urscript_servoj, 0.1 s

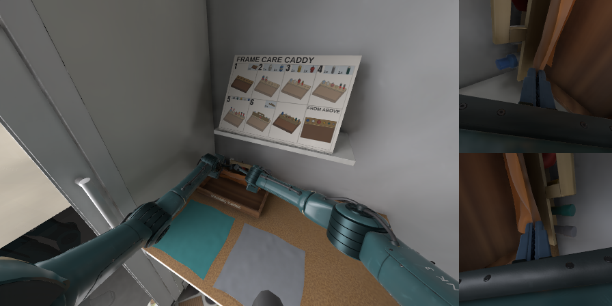R joints 67 -4 -89 42 29 -51 -11, 689 11 108, 71 -1 -71, 70 -18 70, 2. L joints 50 8 -27 47 12 -48 98, 737 197 110, 71 0 -71, -69 19 -69, 2. Torso joints 480. Base. Head 12 33. Camera 116 19 628, 82 17 -54, 21 -98 0
servoj([1.1775, -0.0658, -1.5498, 0.7371, 0.5136, -0.8921, -0.1879]) # right
rq_move(250) # right
servoj([0.8667, 0.1344, -0.4786, 0.8140, 0.2158, -0.8346, 1.7048]) # left
rq_move(250) # left
set_torso([0.480])
set_base([0.000, 0.000, 0.0000])
set_head([0.2085, 0.5758])

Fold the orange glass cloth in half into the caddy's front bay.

servoj([1.1688, -0.0578, -1.5344, 0.7635, 0.5583, -0.9210, -0.2152]) # right
rq_move(255) # right
servoj([0.8504, 0.1589, -0.5136, 0.8537, 0.2429, -0.8856, 1.7199]) # left
rq_move(253) # left
